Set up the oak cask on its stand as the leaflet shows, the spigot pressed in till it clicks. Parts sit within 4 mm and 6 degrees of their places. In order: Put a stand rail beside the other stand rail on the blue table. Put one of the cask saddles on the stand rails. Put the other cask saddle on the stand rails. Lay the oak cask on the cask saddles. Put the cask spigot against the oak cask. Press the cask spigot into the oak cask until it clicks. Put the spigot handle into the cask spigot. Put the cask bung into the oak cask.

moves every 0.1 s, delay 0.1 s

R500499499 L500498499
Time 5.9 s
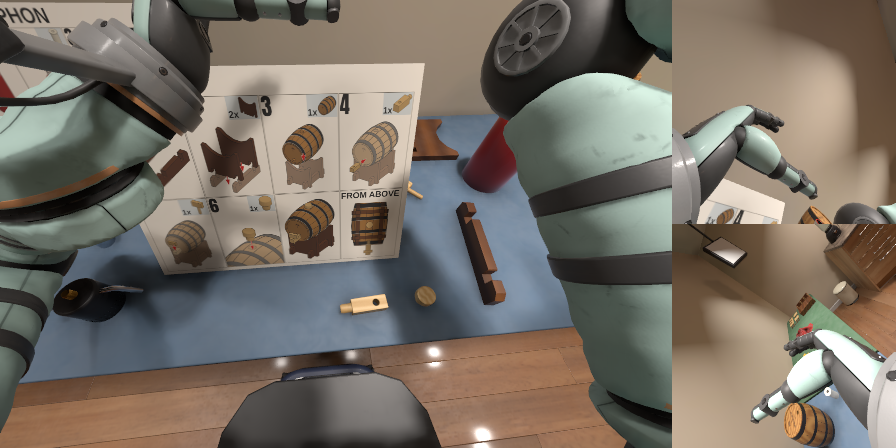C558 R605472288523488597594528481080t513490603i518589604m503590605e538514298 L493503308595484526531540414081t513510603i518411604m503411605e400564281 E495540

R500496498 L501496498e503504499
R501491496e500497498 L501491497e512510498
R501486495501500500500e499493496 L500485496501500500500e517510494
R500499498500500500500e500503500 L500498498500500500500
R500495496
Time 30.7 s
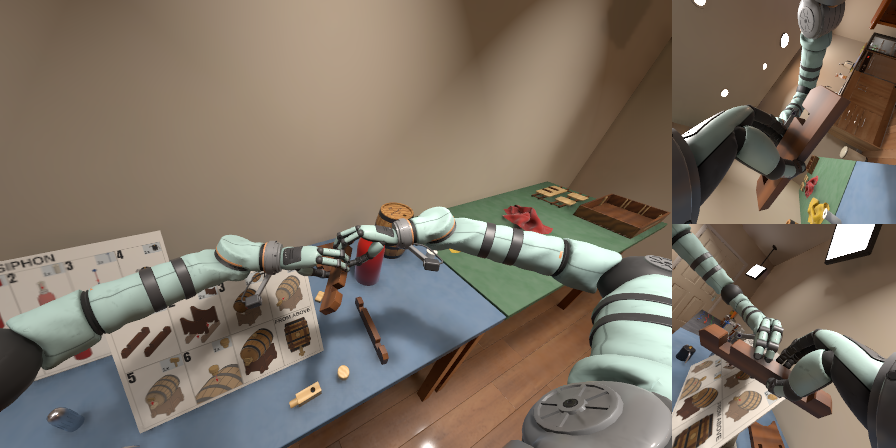C535 R505581338433573486426434509025t514522604i518558605m504560605e610558302 L501582332577560521437575520035t513486605i518439605m504438605e406564275 E476532

R498500497
hold
Rm500501500
Rt500503500i500497500m500497500
Rt500505500i500495500m500495500
Rt500505500i500495500m500495500
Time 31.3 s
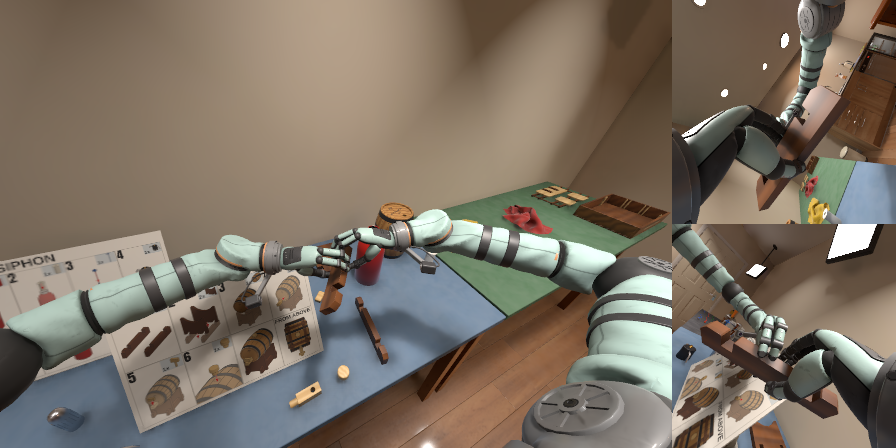C535 R504581338433573486426434509027t513520604i518559605m503559605e610559303 L501582332577560521437575520035t513486605i518439605m504438605e406564275 E476532

Rt500504500i500495500m500495500
Rt500504500i500495500m500495500
Ri500495500m500495500
Rt500504500i500495500m500494500
Rt500499500i500494500m500494500
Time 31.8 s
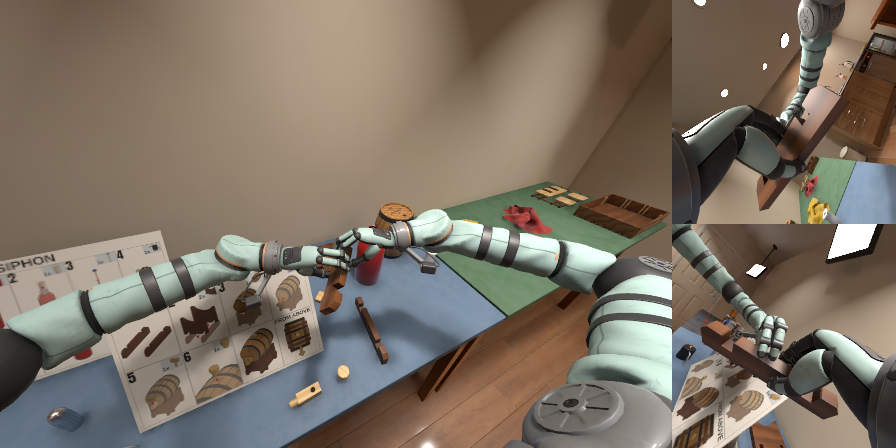C535 R504581338433573486426434509014t513525605i518552606m504552606e610559303 L501582332577560521437575520035t513486605i518439605m504438605e406564275 E476532

Rt500504499i500497499m500499499
Rt501511497i500494498m500498498
Rt501518494i499492496m500497497
Ri499491496
Rt501517495i499489496m500494498
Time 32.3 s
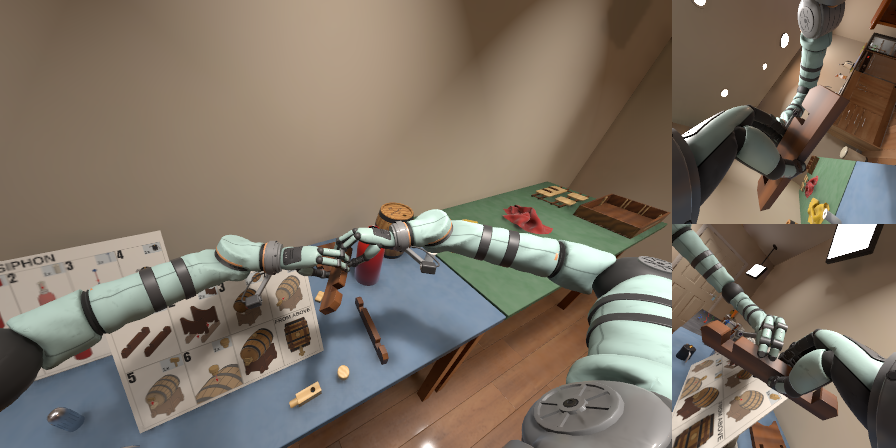C535 R504581338433573486426434509011t513526604i518550605m503551605e610559303 L501582332577560521437575520035t514486605i518439605m504438605e406564275 E476532

hold
Rt502516495
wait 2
Lt501490499i499506499m500503499
Lt499500500i500501500m500501500
Lt500501500i500499500m500499500
Lt500501500i500498500m500498500
Lt500501500i500497500m500497500
Lt500502500i500497500m500497500
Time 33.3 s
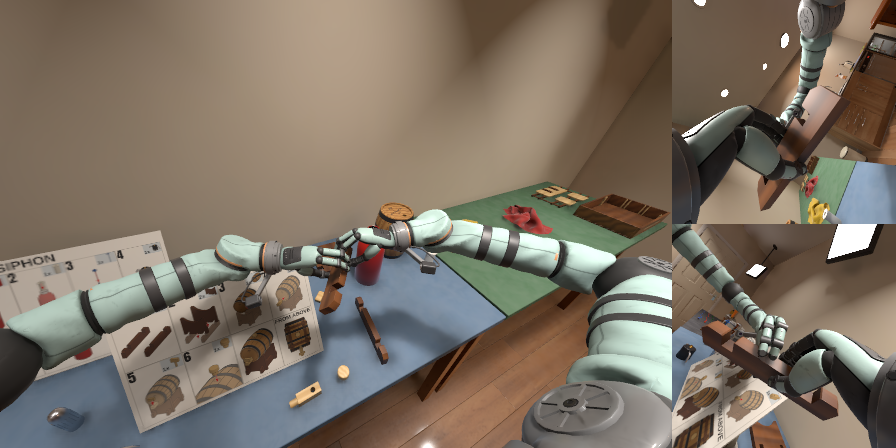C535 R504581338433573486426434509011t513527604i517550605m503550606e610559303 L501582332577560521437575520039t513488605i518437606m504437605e406564275 E476532

Lt500508500i500491500m500492500
Li500491500m500492500
Lt500505500
Lm499497500
L494494497
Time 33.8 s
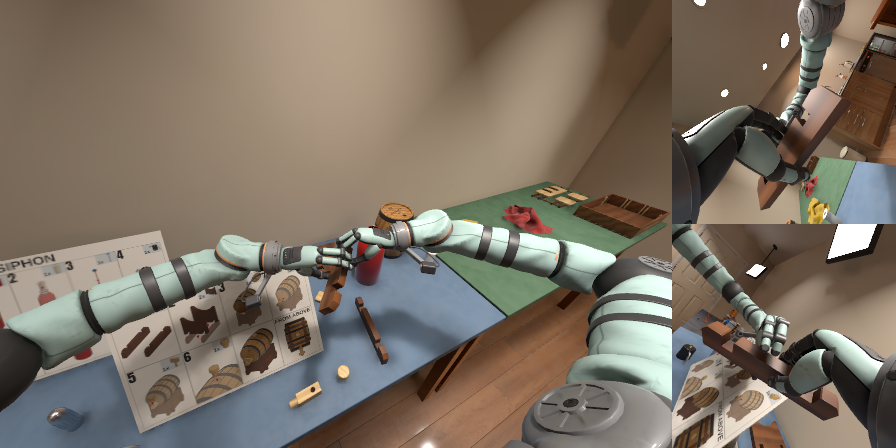C535 R504581338433573486426434509011t513527604i517550605m503550606e610559303 L501582332577560521437575520055t513495605i518427606m504428605e406564275 E476532

L484487494
R503503500499499498500 L479483493m500499500
R508512502498496495500 L480484493
R516523504498493491500 L487489495
R524533507497491487500 L495495497
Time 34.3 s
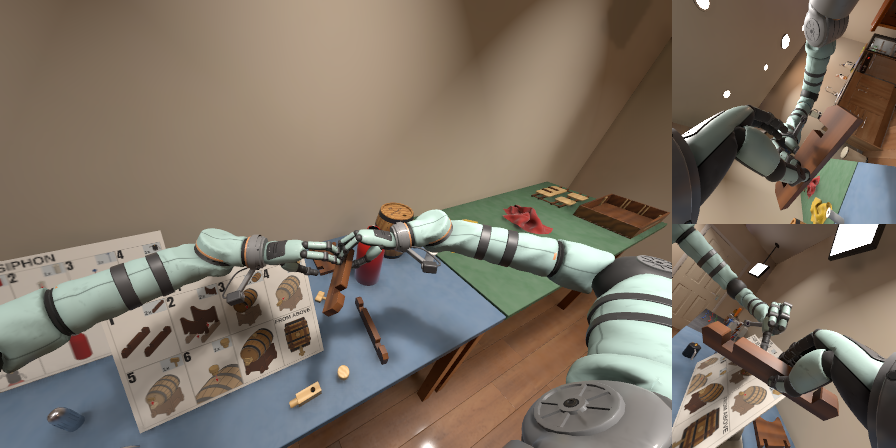C535 R507584339436575483423436508011t513527604i517550605m503550606e610559303 L494576330577560521437575520056t513495605i518427606m503427605e399560272 E476532

R529539509496491485500
R531540509497491485500 L500499499
R532539509498491485500
R532538509498491485500
R532539510499492486500
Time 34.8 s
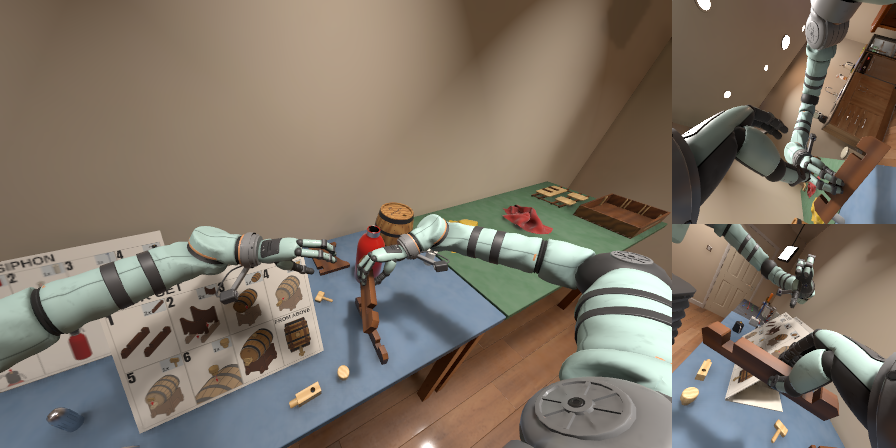C535 R523606343461587469409458497011t513527604i517550605m503550606e606560306 L492576329577560521437575520056t513495605i518427606m503426605e398559271 E476532

R532539511500492486500
R531539512500492486500
R529540512501492487500
R526542512502491487500t501516494
R523542511503491487500
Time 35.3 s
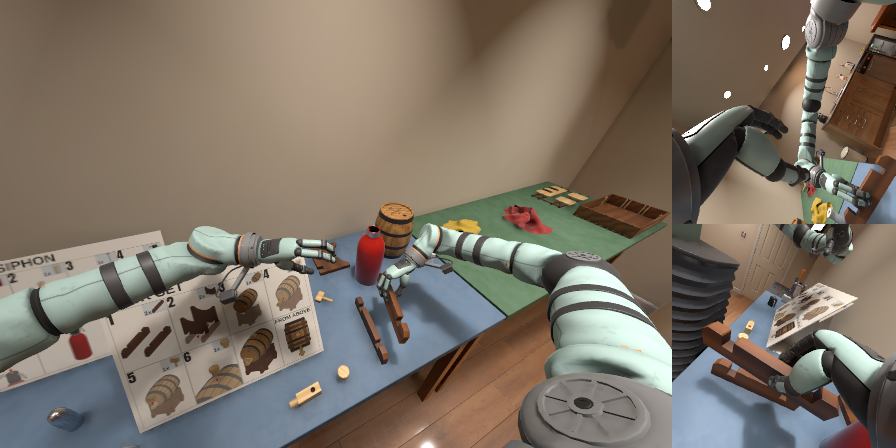C535 R541629350488592464403481483011t513527604i517550606m503550606e599566312 L492576329577560521437575520056t513495605i518427606m503426605e398559271 E476532

R516537507503492489500
R508529503503494491500
R502517501503496494500
R500506500
hold
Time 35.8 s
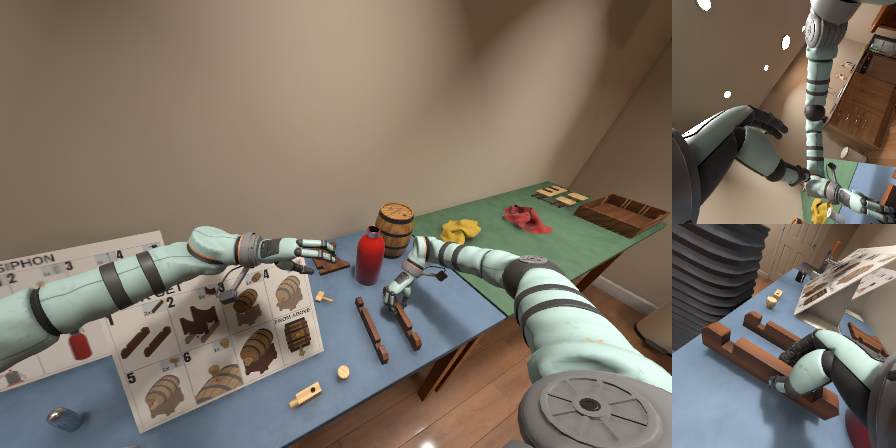C535 R550648354509594467404499471011t513527604i517550606m503550606e589573317 L492576329577560521437575520056t513495605i518427606m503426605e398559271 E476532

hold
hold
R500505500499499501500
R501511501498499501500
R501510500498499501500
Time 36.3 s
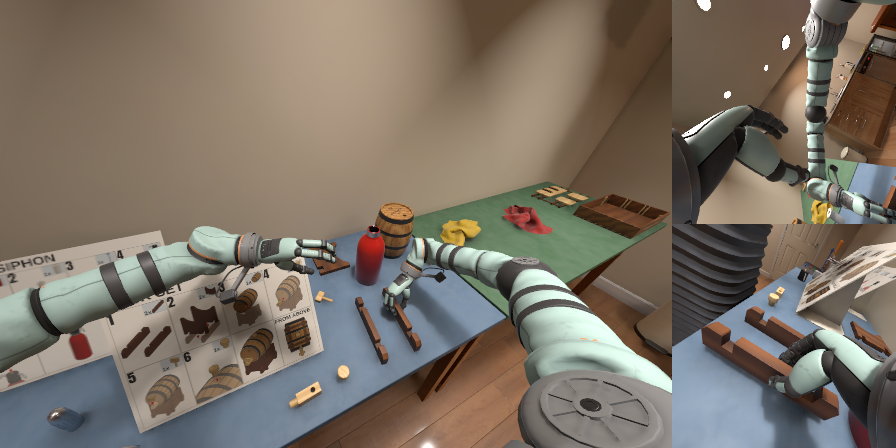C535 R550650354509594466405498469011t513527604i517550606m503550606e587575318 L492576329577560521437575520056t513495605i518427606m503426605e398559271 E476532

R500506499
R499502498
R500500498
hold
hold
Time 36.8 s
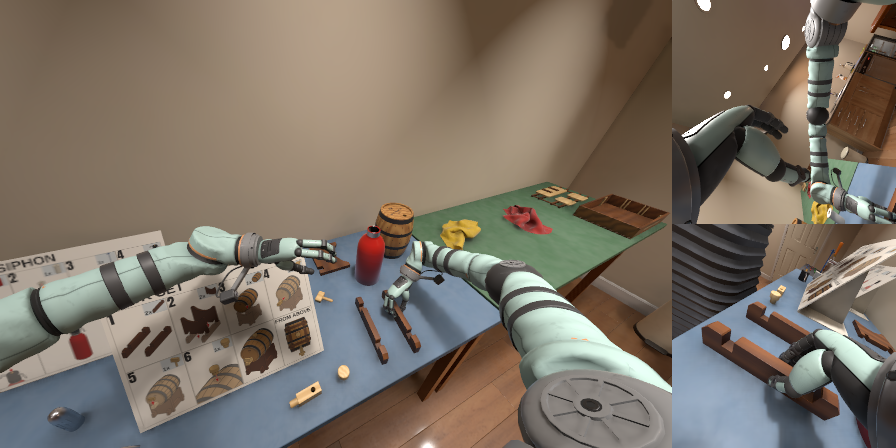C535 R551653355508593465405497469011t513527604i517550606m503550606e584578319 L492576329577560521437575520056t513495605i518427606m503426605e398559272 E476532

Rt500512497i500491497m501495498
Rt500504499i500497499m500498499
Rt500499500i500501500m500501500
Rt500499500
Rt500499500i500502500m500502500
Rt500498500i500502500m500503500
Rt500495500i500507500m500507500
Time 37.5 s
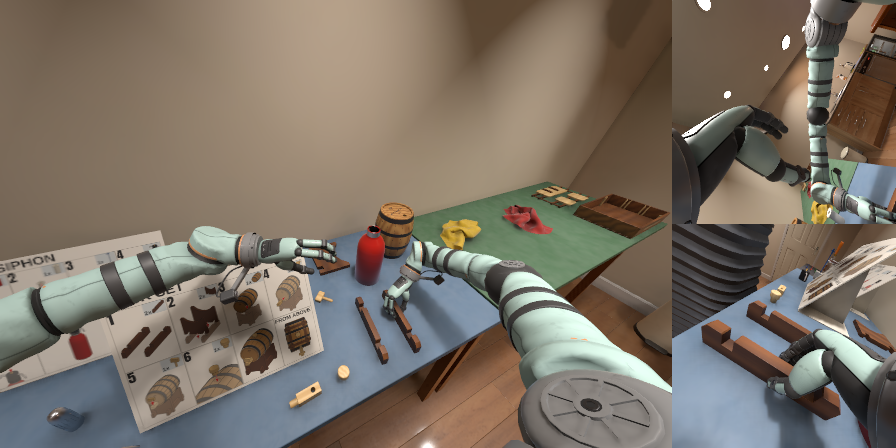C535 R551653355508593465405497469015t513525604i518552606m503552606e584578319 L492576329577560521437575520056t513495605i518427606m503426605e398559271 E476532

Rt500490500i500510500m500510500
Rt500493500
hold
hold
hold
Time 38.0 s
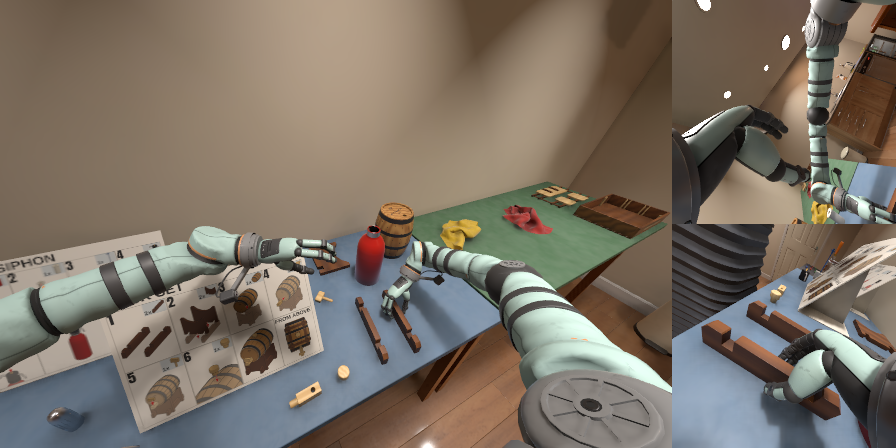C535 R551653355508593465405497469033t513516604i518562606m503562606e584578319 L492576329577560521437575520056t513495605i518427606m503426605e398559271 E476532

R499496499
R499488501
R498478503
R497470505
R498466506
R498470505
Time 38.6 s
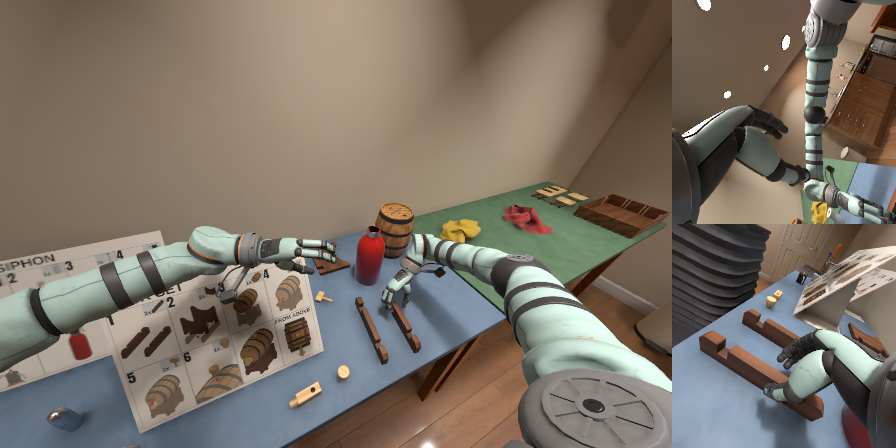C535 R550646357509593465405497469034t512516604i518563606m503562606e586573320 L492576329577560521437575520056t513495605i518427606m503426605e398559271 E476532

R498479503
R499488501
hold
R499498499
hold
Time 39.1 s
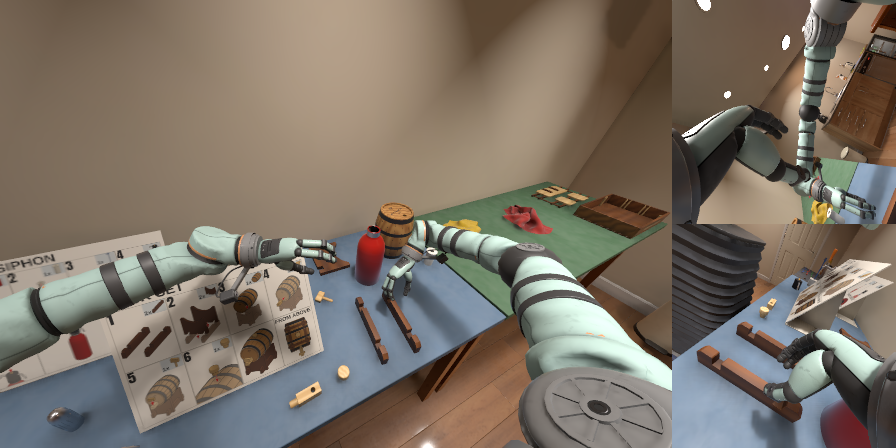C535 R550636359508593465405497469034t512516604i518563606m503562606e587568320 L492576329577560521437575520056t513495605i518427606m503426605e398559271 E476532

R499498498500499500500
R498495498502495500500 L499497498
R496492497503491500500 L499496498501499501500
R496490497504489500500 L499495498501499502500
R496490497504488501500 L499495498
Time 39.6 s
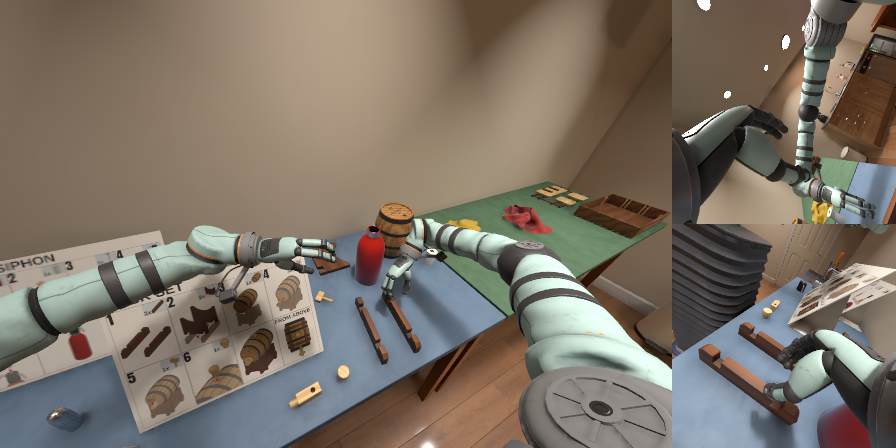C535 R549635359511594468408498462034t512516604i518563606m503562606e586567321 L492575329577560522436574520056t513495605i518427606m503426605e398559271 E476532

R495489497505486501500 L499494498501499502500
R494488497505484500500 L498494499501499503500
R494486497506483500500 L498494499501499503500
R495487497506482500500 L498494498501498502500
R495487496506482501500 L499493497501498502500
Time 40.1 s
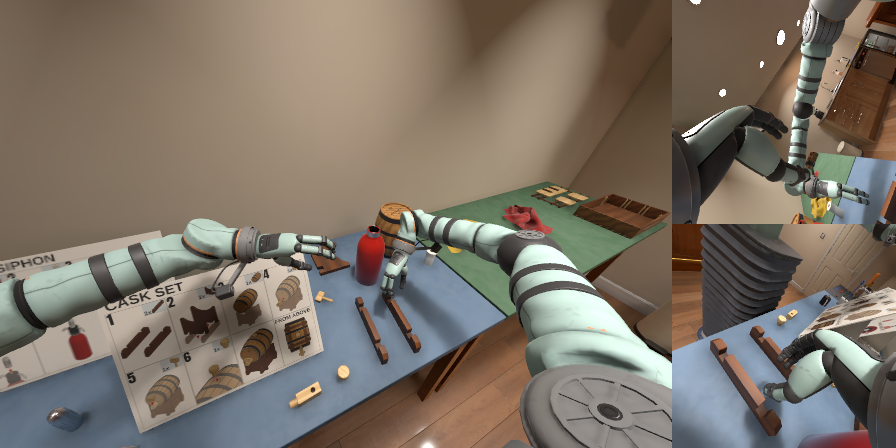C535 R547630359517597481422502438034t512516604i518563606m503562606e585562323 L492573329574564524432571520056t513495605i518427606m503426605e397555271 E476532

R494486496506482501500 L499493498501499502500
R495487497505483500500 L499494498501499503500
R495487497505483500500 L498494498501499503500
R495487497506483501500 L498494498501499502500
R495487497506482501500 L499494498501499502500
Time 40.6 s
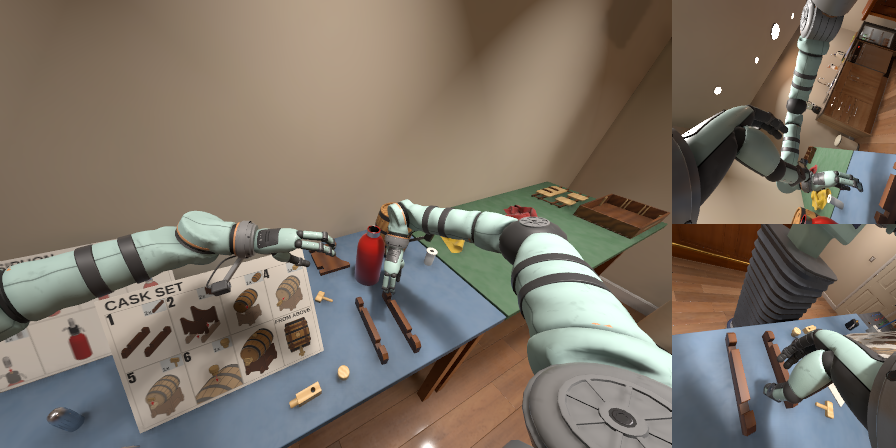C535 R544624358520598498447509416034t512516604i518563606m503562606e584556324 L491570329570567527429567519056t513495605i518427606m503426605e396550270 E476532

R495487496506482500500 L499493498501498503500
R495487496506483500500 L498493498501498503500
R495487497506483501500 L498494498501499502500
R495487497505483501500 L499494498501499502500
R495487497505482500500 L499494498501499503500
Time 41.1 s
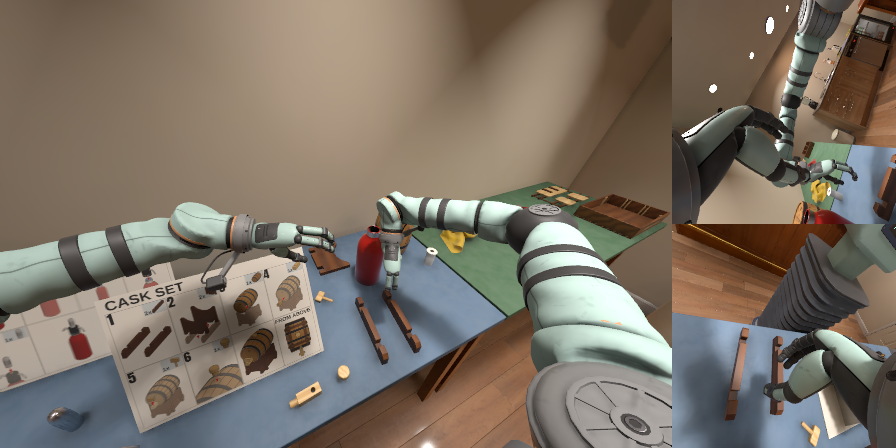C535 R542617358516597516478519404034t512516604i518563606m503562606e585550324 L491568329566569530425564518056t513495605i518427606m503426605e395545270 E476532

R495488497506482500500 L499494498501499503500
R495488497506484500500 L499494498501498502500
R496488497505485501500 L498494498501498502500
R497490497504487501500 L498495498501499502500
R497491497504489500500 L499496498501500502500
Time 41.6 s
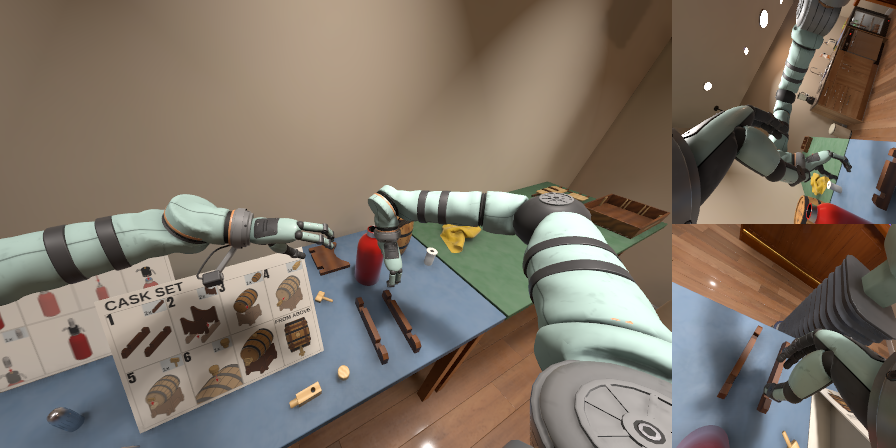C535 R539611357507595530509530405034t512516604i518563606m503562606e585545323 L490565329562572533422560517056t513495605i518427606m503426605e395541269 E476532

R497492498503490500500 L500496499
R497493498503491500500 L499496499500499501500
R498495499502494500500 L499497498500499501500
R499497498
hold
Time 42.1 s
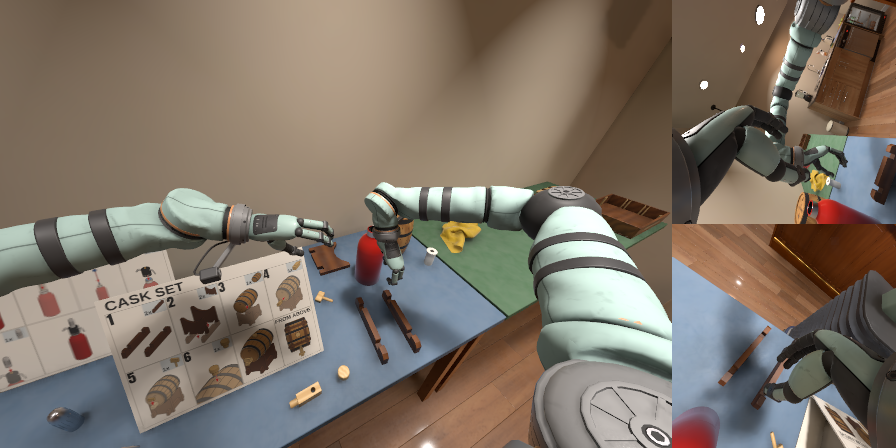C535 R537608357501593536525535410034t512516604i518563606m503562606e586542323 L490564329559573534420557517056t513495605i518427606m503426605e395538268 E476532

hold
R500499499
R500503499e499507502 L499503499e499509501
R499509499e499514503 L499509499e498515502
R499516499e499520504 L499516499e498519504
R499521499e499523504 L499521500e497522505
